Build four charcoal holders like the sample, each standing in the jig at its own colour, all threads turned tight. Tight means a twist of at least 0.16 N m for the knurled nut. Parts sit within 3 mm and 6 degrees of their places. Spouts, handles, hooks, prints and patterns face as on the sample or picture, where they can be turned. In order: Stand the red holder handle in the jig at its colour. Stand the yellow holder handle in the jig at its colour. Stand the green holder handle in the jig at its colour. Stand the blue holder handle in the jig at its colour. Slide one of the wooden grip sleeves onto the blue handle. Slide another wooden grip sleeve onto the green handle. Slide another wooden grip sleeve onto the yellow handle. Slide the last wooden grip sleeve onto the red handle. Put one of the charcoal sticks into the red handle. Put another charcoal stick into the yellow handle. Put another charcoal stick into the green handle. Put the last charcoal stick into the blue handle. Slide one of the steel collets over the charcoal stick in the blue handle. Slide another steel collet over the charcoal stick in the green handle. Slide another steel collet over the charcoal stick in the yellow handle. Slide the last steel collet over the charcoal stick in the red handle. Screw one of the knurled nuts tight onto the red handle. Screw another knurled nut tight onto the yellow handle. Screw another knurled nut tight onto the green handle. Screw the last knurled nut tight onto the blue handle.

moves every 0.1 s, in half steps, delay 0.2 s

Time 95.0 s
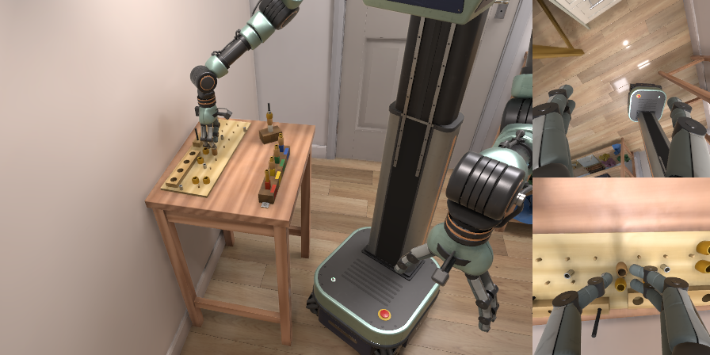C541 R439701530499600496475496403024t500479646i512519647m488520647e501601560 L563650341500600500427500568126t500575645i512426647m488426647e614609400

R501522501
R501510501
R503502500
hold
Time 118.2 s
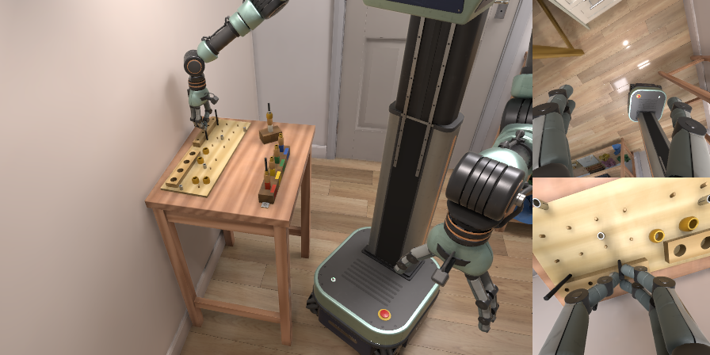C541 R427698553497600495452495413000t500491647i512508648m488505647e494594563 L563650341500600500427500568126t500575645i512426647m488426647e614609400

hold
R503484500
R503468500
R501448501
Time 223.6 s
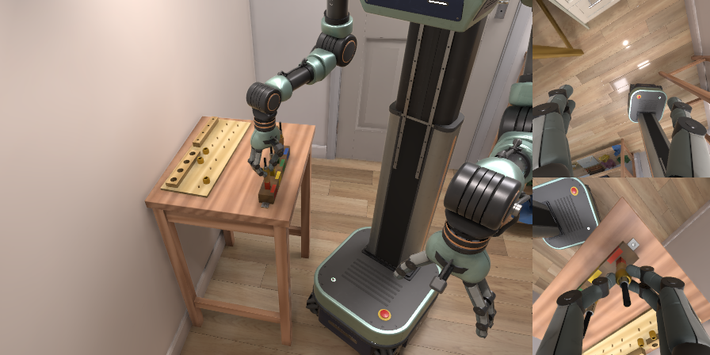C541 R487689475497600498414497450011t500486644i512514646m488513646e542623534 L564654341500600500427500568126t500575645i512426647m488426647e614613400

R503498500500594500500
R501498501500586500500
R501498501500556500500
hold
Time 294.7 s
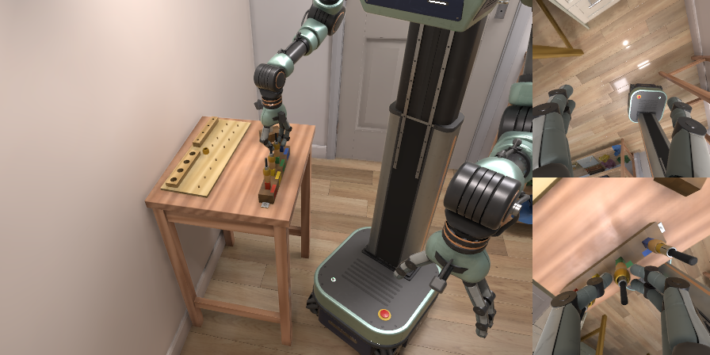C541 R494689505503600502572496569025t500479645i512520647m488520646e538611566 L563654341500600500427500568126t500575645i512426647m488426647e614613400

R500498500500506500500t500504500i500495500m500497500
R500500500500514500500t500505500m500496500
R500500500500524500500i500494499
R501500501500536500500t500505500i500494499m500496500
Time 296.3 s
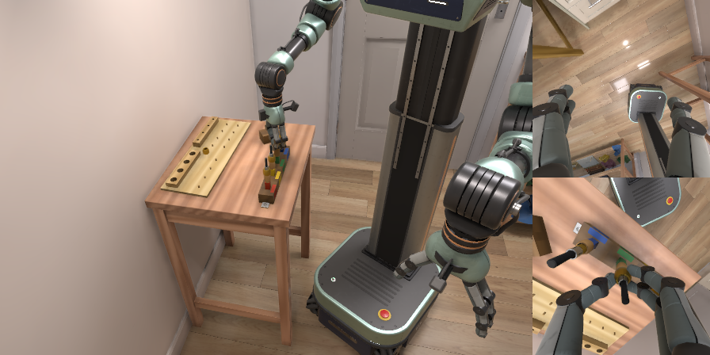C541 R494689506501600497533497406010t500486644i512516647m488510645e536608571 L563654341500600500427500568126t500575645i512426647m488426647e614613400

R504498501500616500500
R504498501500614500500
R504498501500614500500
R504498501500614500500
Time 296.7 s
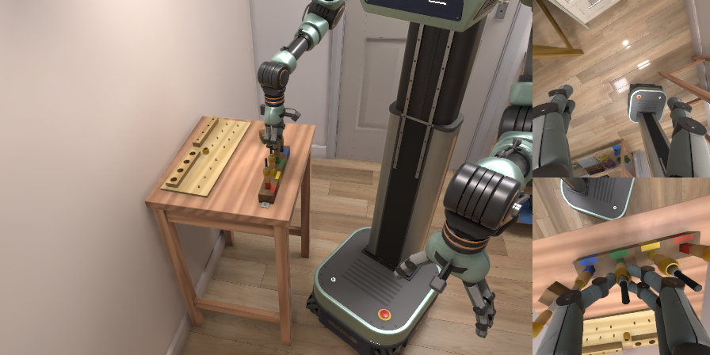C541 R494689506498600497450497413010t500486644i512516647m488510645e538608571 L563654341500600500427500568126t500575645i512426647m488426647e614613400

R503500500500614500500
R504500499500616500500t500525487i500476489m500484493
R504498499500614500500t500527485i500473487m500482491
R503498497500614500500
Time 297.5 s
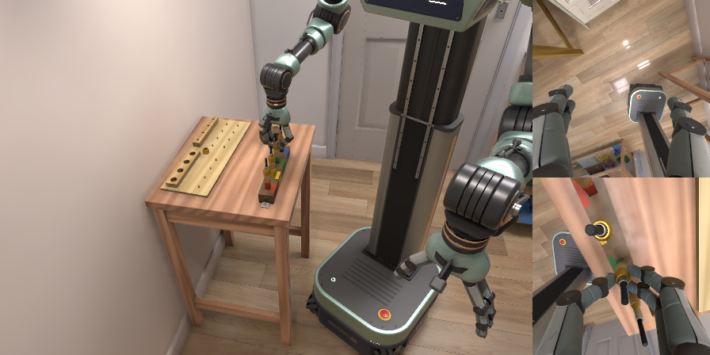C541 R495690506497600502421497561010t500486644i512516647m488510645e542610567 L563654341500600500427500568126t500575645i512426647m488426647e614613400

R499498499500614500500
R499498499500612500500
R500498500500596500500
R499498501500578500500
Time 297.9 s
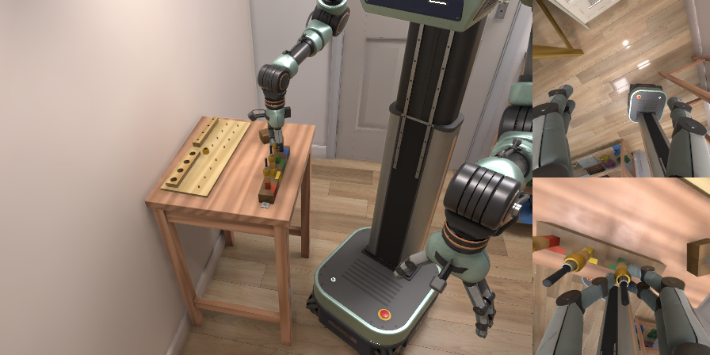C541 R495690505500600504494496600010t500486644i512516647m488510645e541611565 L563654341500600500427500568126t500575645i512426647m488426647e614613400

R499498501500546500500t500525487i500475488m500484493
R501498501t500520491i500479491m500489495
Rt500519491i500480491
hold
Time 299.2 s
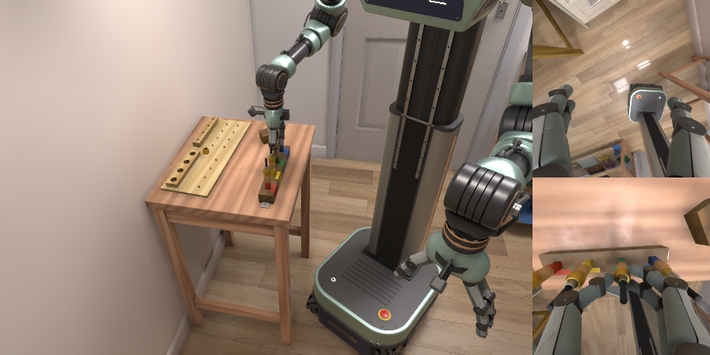C541 R494690505501600504517496599019t500481645i512519647m488514646e540612565 L564654341500600500427500568126t500575645i512426647m488426647e614613400

R503498503500386500500t500499500
R503498503500386500500m500502500
R501498504500386500500m500502500
R501498504500384500500
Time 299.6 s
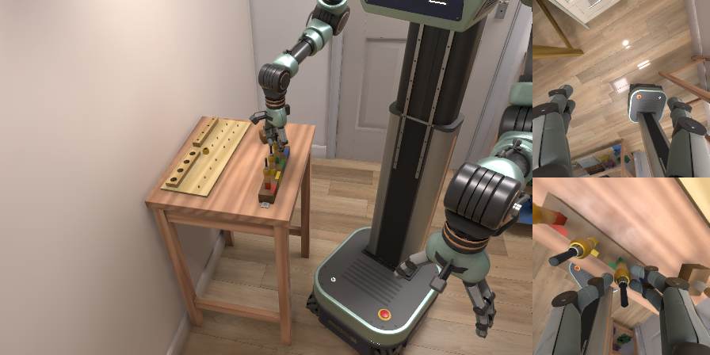C541 R495689506498600503445497583023t500480645i512520647m488519646e541611566 L564654341500600500427500568126t500575645i512426647m488426647e614613400

R501500504500386500500t500499500
R500500503499384501500
R500498503499384501500
R500498503500382500500
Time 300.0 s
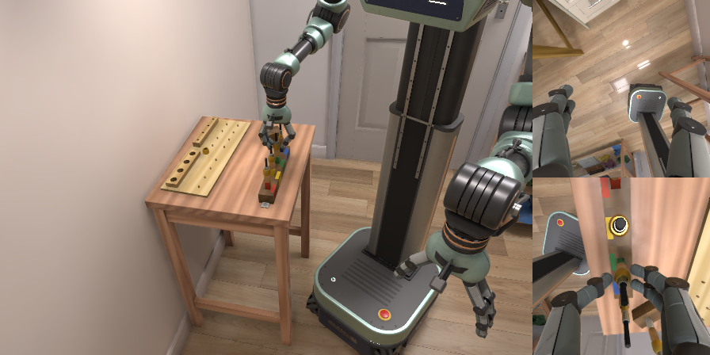C541 R495689506497600501401497514024t500479645i512520647m488520646e542610568 L563654341500600500427500568126t500575645i512426647m488426647e614613400

R500498503500384500500
R497500503500386500500
R499500501500386500500
R500498500500386500500
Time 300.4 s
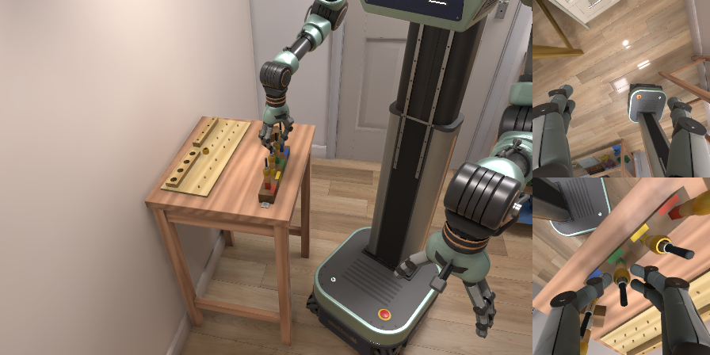C541 R494689506497600498426496433025t500478645i512520647m488520646e540608570 L564654341500600500427500568126t500575645i512426647m488426647e614613400

R500498500500386500500
R500498500500386500500
R500498500500386500500
R500498500500386500500
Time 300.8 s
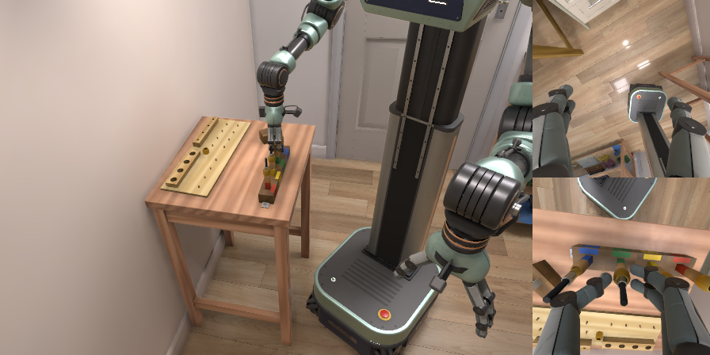C541 R494689506500600497503497400025t500478645i512520647m488520646e537608571 L563654341500600500427500568126t500575645i512426647m488426647e614613400

R500498500500384500500
R501500499500386500500
R501500499500382500500
R501498499499384501500
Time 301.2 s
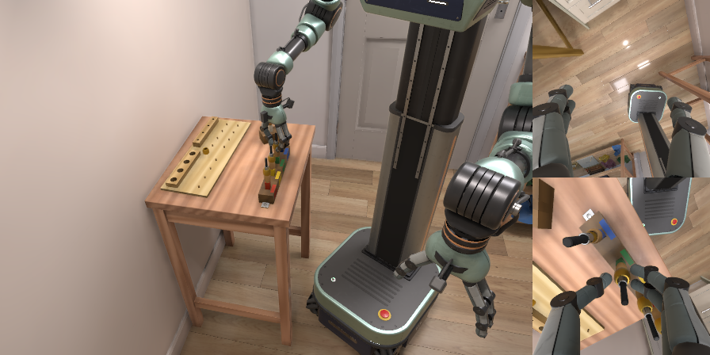C541 R494689506503600498570496429025t500478645i512520647m488520646e536608570 L563654341500600500427500568126t500575645i512426647m488426647e614613400

R503498500499384501500
R503498500500388500500
R503498500500402500500
R503498500500424500500
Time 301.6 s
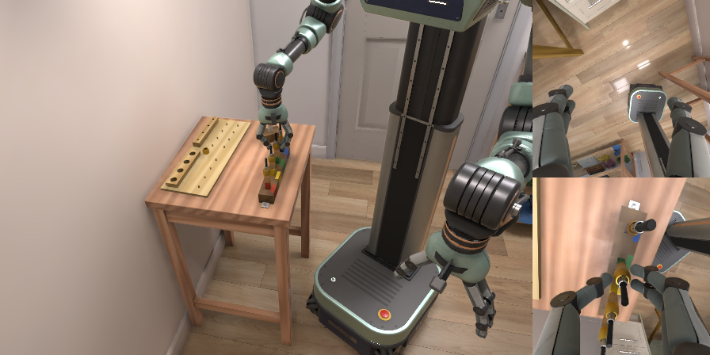C541 R494689506503600500598497518025t500478645i512520647m488520646e537610568 L563654341500600500427500568126t500575645i512426647m488426647e614613400

R503500500500456500500
R501500501500484500500
hold
hold
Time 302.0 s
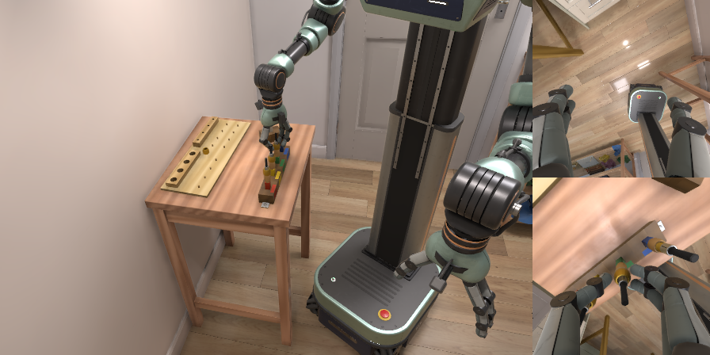C541 R494689505503600502573496568025t500478645i512520647m488520646e538611566 L563654341500600500427500568126t500575645i512426647m488426647e614613400

R501498501500506500500t500503500i500495499m500497500
R500500500500514500500t500504500i500494499m500496500
R500500500500524500500t500504501i500494500
R500500500500536500500t500504500i500495500m500496500
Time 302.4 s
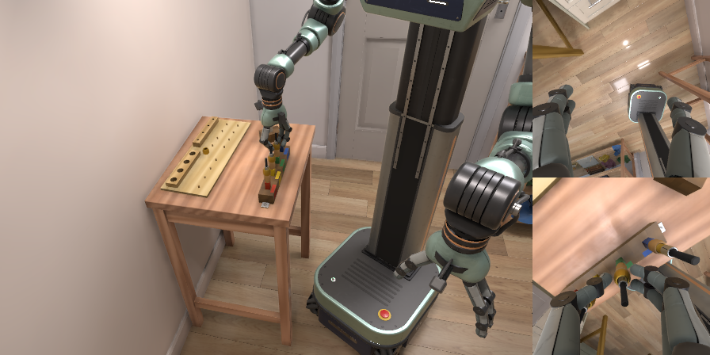C541 R494689506503600503573496568024t500479645i512520647m488520646e538611566 L563654341500600500427500568126t500575645i512426647m488426647e614613400

R500498503499552501500t500500501i500501500m500496500
R500498503499572501500t500499500i500501500m500496501
R500500503500592500500m500496501
R500500503500608500500t500507498i500495499m500497499
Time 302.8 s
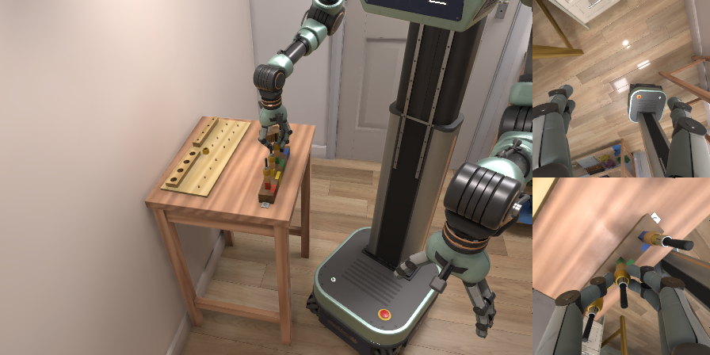C541 R494690505503600501589496546016t500482646i512515647m488515646e537611567 L563654341500600500427500568126t500575645i512426647m488426647e614613400

R501498504500614500500t500519492i500486495m500488494
R501498504500614500500t500529485i500478490m500480490
R500498503500614500500t500530483i500476488m500478488
R501498504500616500500i500476488m500477488
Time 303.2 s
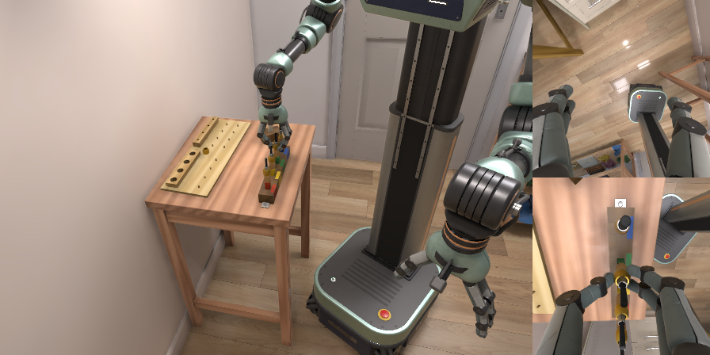C541 R494690506503600499596497473013t500484645i512515647m488513647e536609569 L563654341500600500427500568126t500575645i512426647m488426647e614613400

R503498503500616500500m500478489
R503498503500612500500
R503498503500616500500
R504498501500614500500
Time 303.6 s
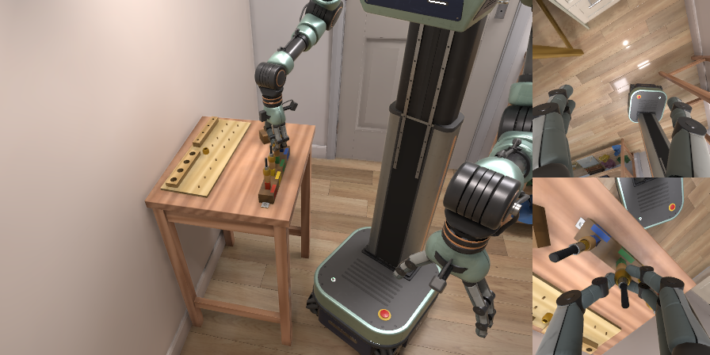C541 R494690506502600497552497415011t500485645i512514646m488512646e537608571 L563654341500600500427500568126t500575645i512426647m488426647e614613400

R504498501500612500500
R504498501500614500500
R504498501500616500500
R504498501500616500500
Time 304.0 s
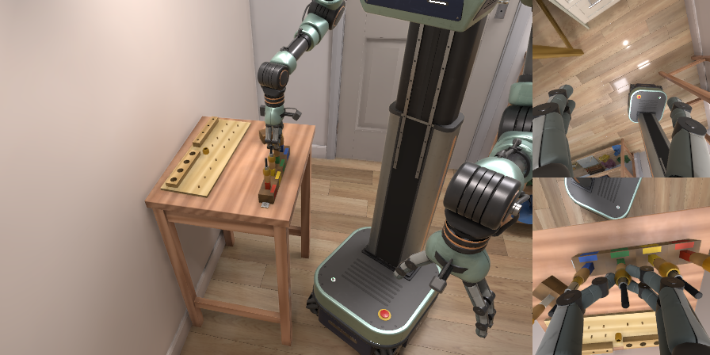C541 R494690506499600497460497408011t500485645i512514646m488512646e539608571 L563654341500600500427500568126t500575645i512426647m488426647e614613400

R503498500500612500500
R504498499500614500500
R504498499500614500500
R501498499500614500500
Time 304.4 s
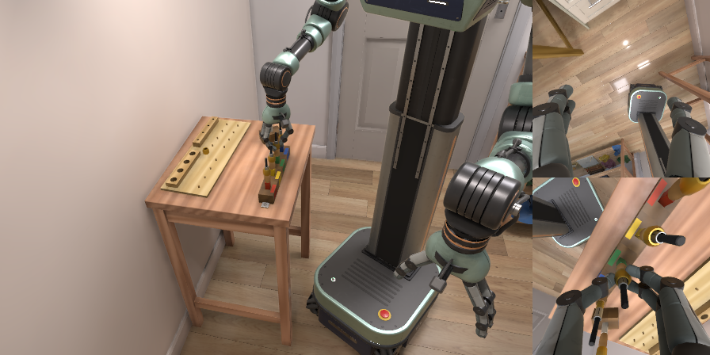C541 R495690506497600499405497470011t500485645i512514646m488512646e541609569 L563654341500600500427500568126t500575645i512426647m488426647e614613400

R501498499500614500500
R501498499500614500500
R501498499500612500500
R501498499500614500500
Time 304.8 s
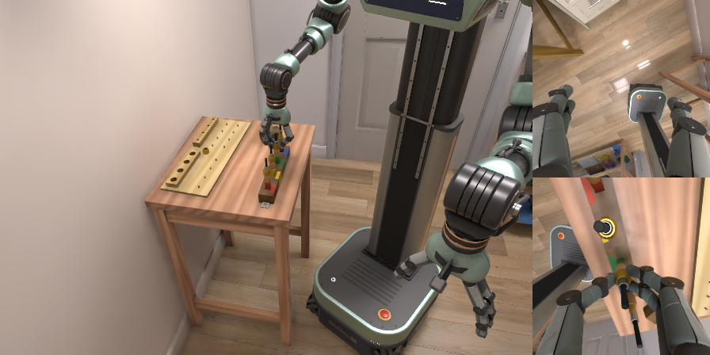C541 R495690506497600502410497544011t500486645i512514646m488512646e542610567 L563654341500600500427500568126t500575645i512426647m488426647e614613400

R500498500500616500500
R500498500500610500500
R500498500500600500500t500523488i500480491m500482492
R500498500500580500500t500520491i500482493m500485494
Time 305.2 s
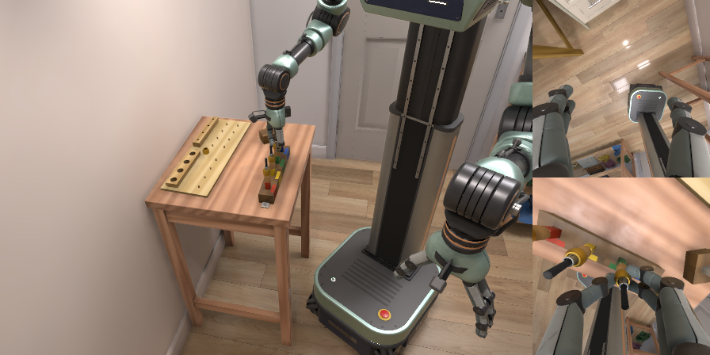C541 R495690505499600504472496596011t500486645i512514646m488512646e541611565 L563654341500600500427500568126t500575645i512426647m488426647e614613400

R500498500500544500500
Rt500522490i500481492m500483493
Rt500525487i500479490m500481491
Rt500527485i500476488m500478489
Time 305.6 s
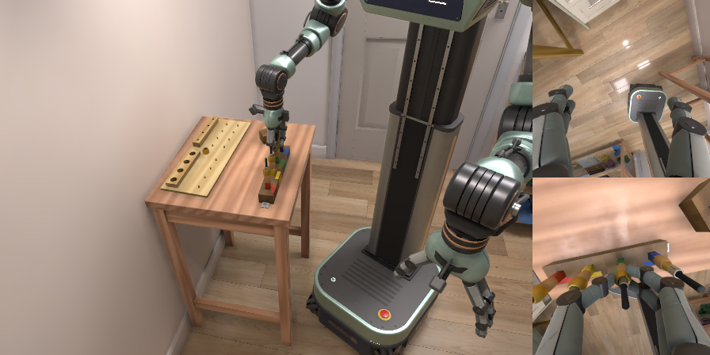C541 R494690505502600504537496593011t500485645i512514646m488513646e539612565 L563654341500600500427500568126t500575645i512426647m488426647e614613400

Rt500522489i500481492m500483492
R501500501500496500500t500508497i500493498m500494498
R501500501500492500500t500499500i500501500m500501500
R503498500500484500500t500498500i500502500m500502500
R503498500499472501500t500497500i500503500m500503500
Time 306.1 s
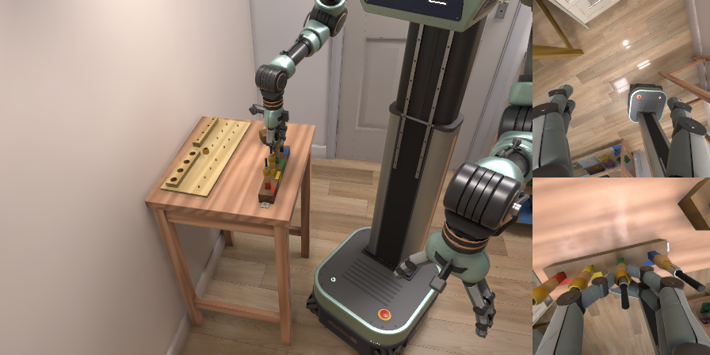C541 R494690505502600504539496592011t500485645i512514646m488513646e539612565 L563654341500600500427500568126t500575645i512426647m488426647e614613400

R503498503499452501500t500496500i500504500m500504500
R504498504500434500500
R503498503500412500500t500499500m500504500
R503498503500398500500t500499500
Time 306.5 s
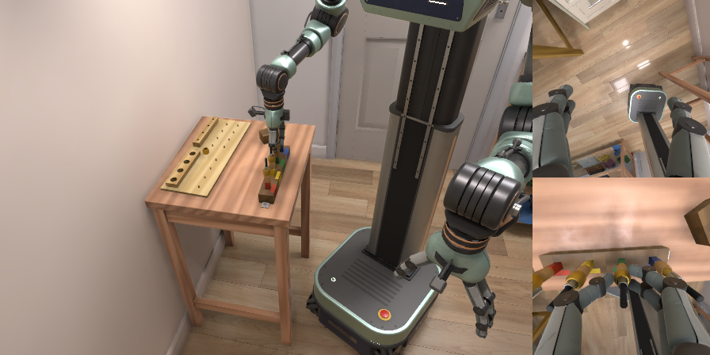C541 R494690505500600503517497598019t500481645i512518647m488516646e540611565 L563654341500600500427500568126t500575645i512426647m488426647e614613400

R501498504500388500500
R501498504500388500500
R501498504500390500500
R503498503500388500500
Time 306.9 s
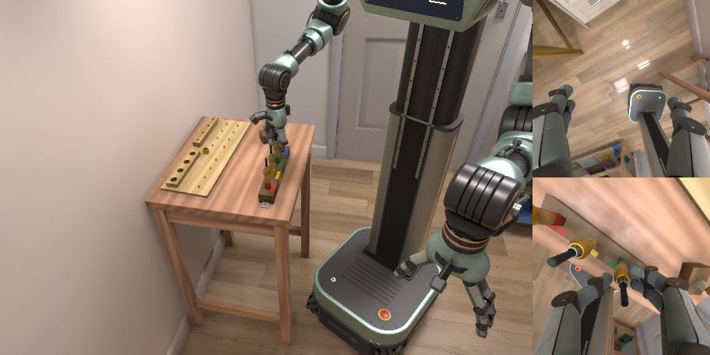C541 R495690506498600503446496584024t500479645i512520647m488520646e542611566 L564654341500600500427500568126t500575645i512426647m488426647e614613400

R500498503500388500500
R500498503500388500500
R500498503500390500500
R500500503500390500500
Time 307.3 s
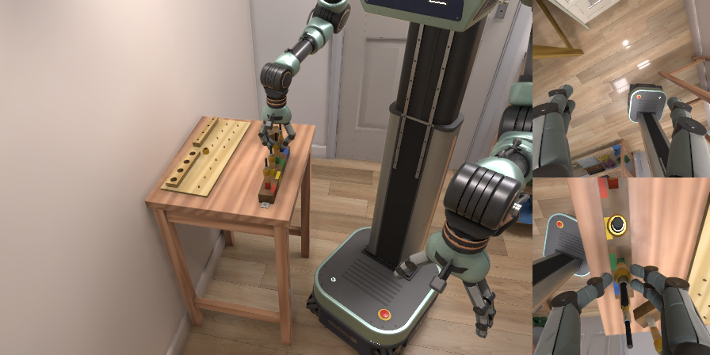C541 R495689506497600501401496517024t500479645i512520647m488520646e542610568 L564654341500600500427500568126t500575645i512426647m488426647e614613400

R500500503500406500500
R500500503500422500500
R501498501500456500500
R501498501
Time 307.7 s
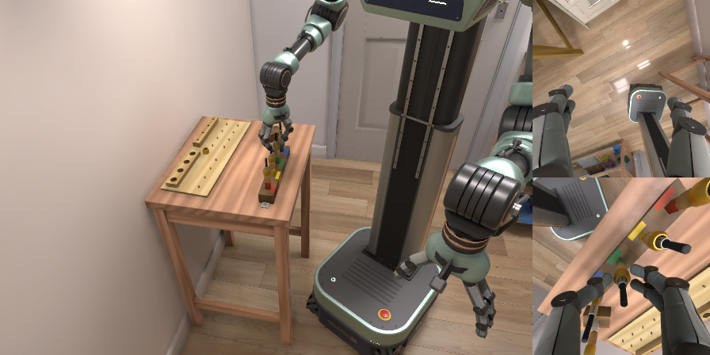C541 R494690506497600498419497442024t500479645i512520647m488520646e540609570 L563654341500600500427500568126t500575645i512426647m488426647e614613400

hold
hold
R501500501500506500500t500505500i500494500m500495500
R503500503500510500500
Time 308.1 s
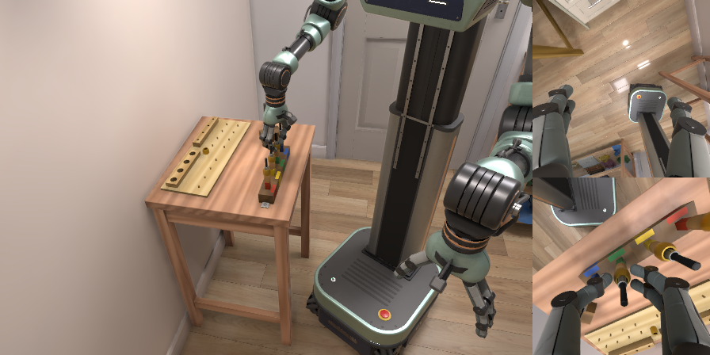C541 R494690506497600498431497427024t500479645i512520647m488520646e540608570 L563654341500600500427500568126t500575645i512426647m488426647e614613400

R504500501500514500500t500505500i500494500m500495500
R503500500500520500500t500502500i500497500m500495500
R501498501500528500500t500499500i500499499m500495500
R501498501500540500500m500495500
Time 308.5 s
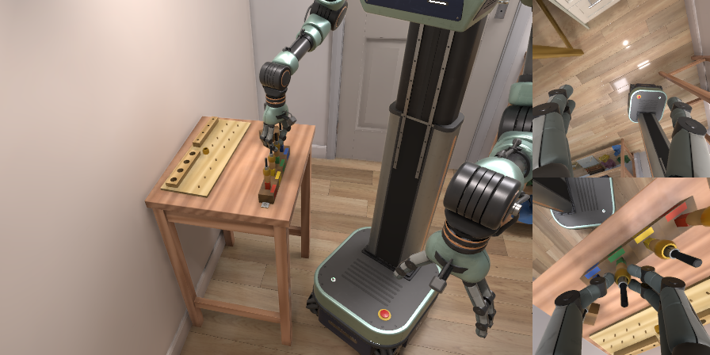C541 R495690507497600498427497432016t500483646i512516647m488516647e540608570 L563654341500600500427500568126t500575645i512426647m488426647e614613400

R503500503499556501500t500512496i500490497m500492497
R503500500499570501500t500522490i500484494m500487493
R504498501500580500500t500524489i500483493m500485492
R504498501500582500500t500524487i500480491m500481491
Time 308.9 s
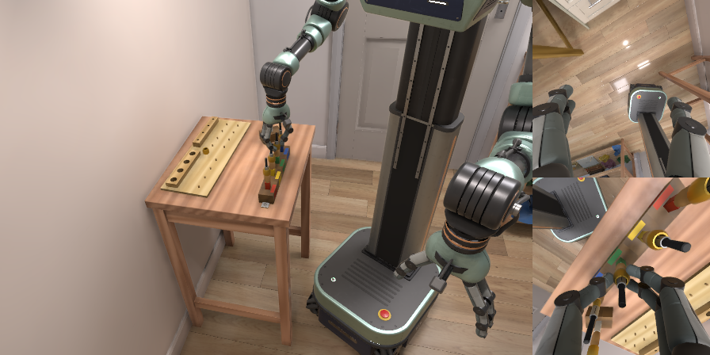C541 R495690506496600499410496457014t500483646i512514646m488513647e541609569 L563654341500600500427500568126t500575645i512426647m488426647e614613400

R503498500500580500500t500526486i500478490m500479490
R503498500500582500500t500528483i500476488m500476488
R501498501500582500500t500528484
R501498501500578500500
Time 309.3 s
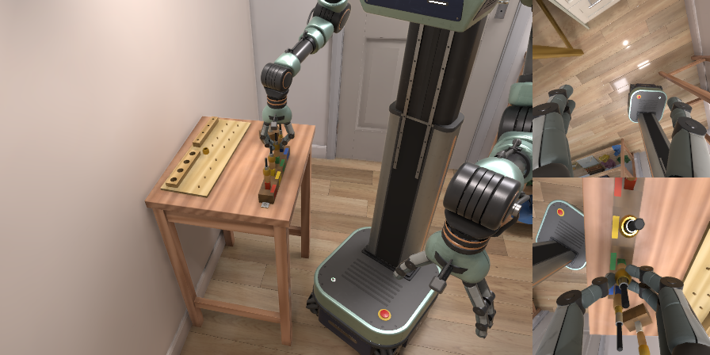C541 R495690506496600501401496515011t500486645i512514646m488514646e542610568 L563654341500600500427500568126t500575645i512426647m488426647e614613400

R503498503500550500500i500476489
R503498503
hold
hold
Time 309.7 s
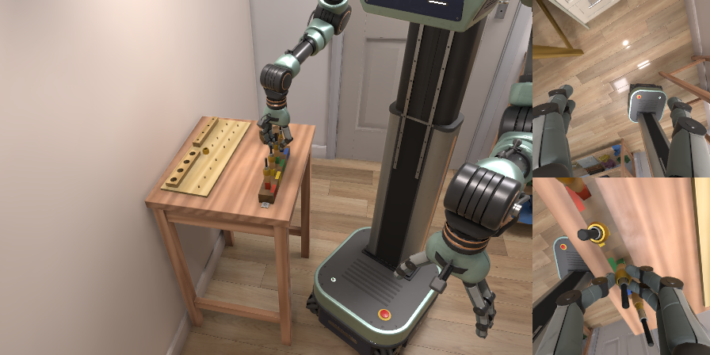C541 R495690506497600502421496561011t500486645i512513646m488514646e543611566 L563654341500600500427500568126t500575645i512426647m488426647e614613400

R503498503500504500500t500515493i500488495m500487495
Rt500501500i500499500m500499500
Rt500499500i500501500m500501500
Rt500498500i500502500m500502500
Rt500497499i500504499m500503499
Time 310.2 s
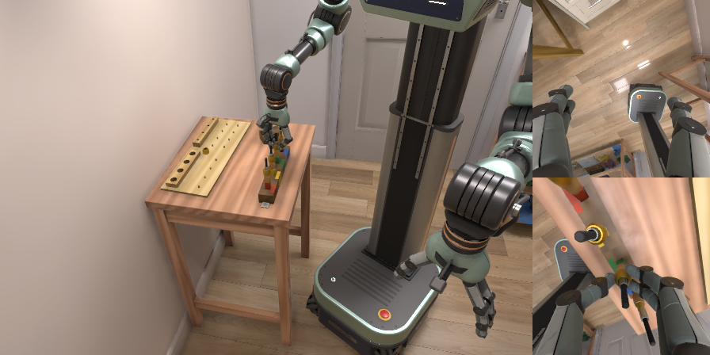C541 R495690506497600503422496562013t500484645i512514647m488515647e543611566 L563654341500600500427500568126t500575645i512426647m488426647e614613400

Rt500496500i500506500m500505500
Rt500495500i500506500m500505500
Rt500498500m500503500
R500490500t500499500i500501500m500501500
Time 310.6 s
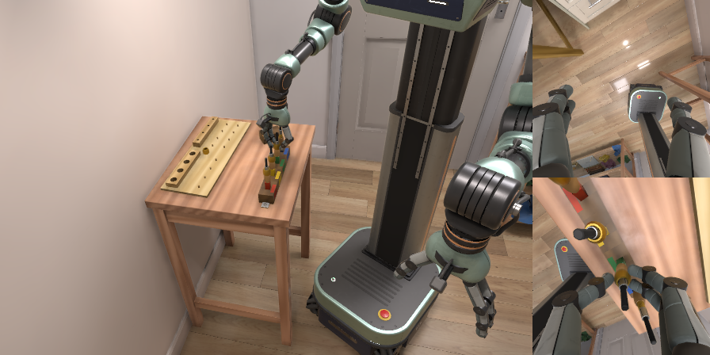C541 R495690506497600503422496563021t500480645i512518646m488519647e543611566 L564654341500600500427500568126t500575645i512426647m488426647e614613400

R501478501
R501458501
R501436501
R496430504499494499500
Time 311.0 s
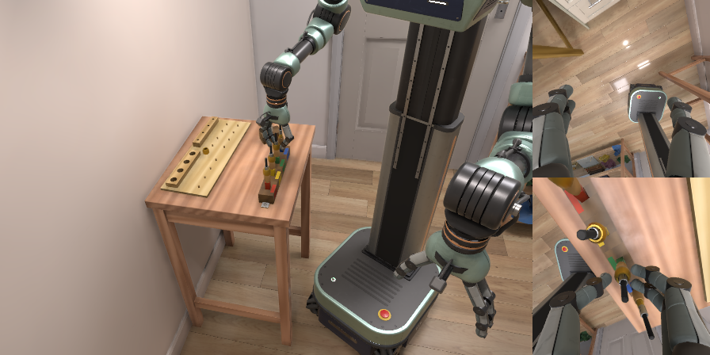C541 R495688506497600503422496563026t500478645i512521646m488521647e542610567 L563654341500600500427500568126t500575645i512426647m488426647e614613400

R487438507500484497500
R472460514501466499500
R450480521500440497500
R435498528500420497500
